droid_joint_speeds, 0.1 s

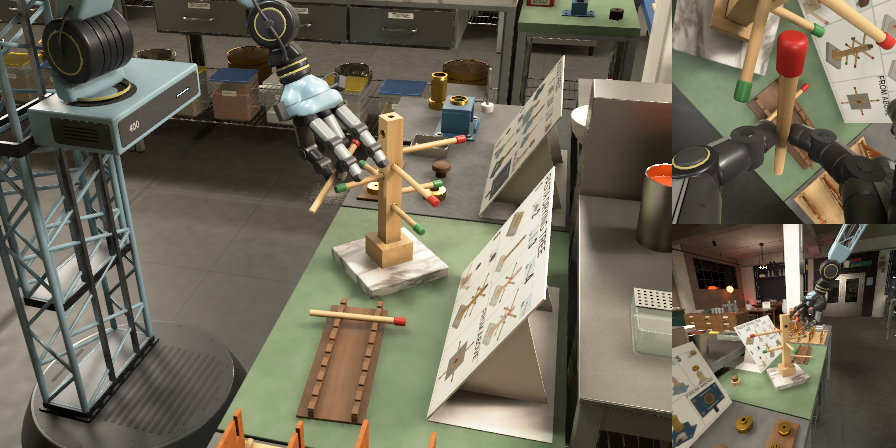R joints 10 17 -1 132 -27 6 46, 626 -116 270, 42 -13 -90, 78 -46 43, 5, tips 0 -17 175, 30 98 175, 0 11 177, -30 100 175. Torso joints 586. Camera 1030 -1271 872, -29 82 -50, 95 32 -2

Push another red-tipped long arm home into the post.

[-0.32, -0.45, 0.10, 0.18, -0.39, 0.10, -0.46, 1.00, 0.000, 0.000, 0.000, 0.000, 0.000, 0.000, 0.000, 0.000, 0.000, 0.000, 0.000, 0.000, 0.000]
